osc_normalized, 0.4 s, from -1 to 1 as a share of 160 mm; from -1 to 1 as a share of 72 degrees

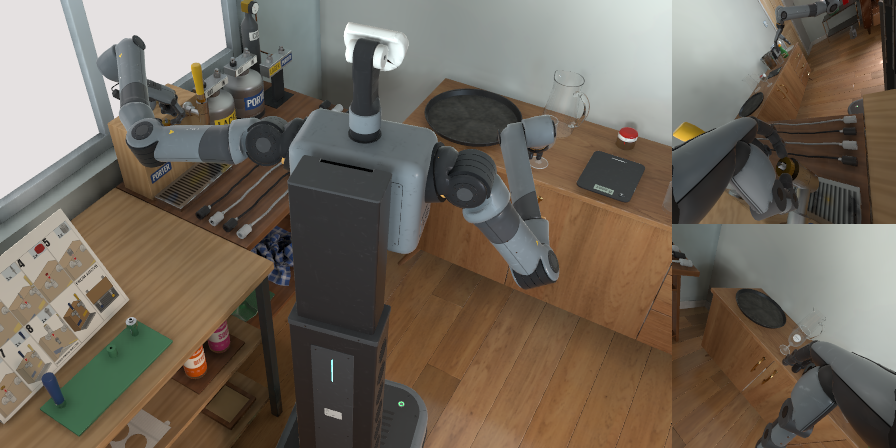R 511 -325 212, 0 0 -100, 100 0 0, 96, tips 17 -13 122, 29 106 123, 6 107 125, -18 107 121. L 307 655 278, 0 0 -100, -50 87 0, 11, tips 18 -27 107, 26 -65 109, 6 -45 63, -14 -42 57. Base. Camera -1064 -322 1395, 69 24 -68, 32 -95 -1

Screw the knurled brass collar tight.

[0.000, 0.000, 0.000, 0.000, 0.000, 0.000, -1.00, 0.000, 0.000, 0.000, 0.000, 0.000, 0.000, 0.000, 0.000, 0.000, 0.000, 0.000, 0.000, -0.008, 0.012, -0.001, -0.001, 0.003, 0.417, 0.61, 0.000, 0.028, 0.000, 0.001, -0.028, 0.001, 0.000, 0.000, 0.000, 0.000, 0.000, 0.000, 0.000, 0.000, -0.001]
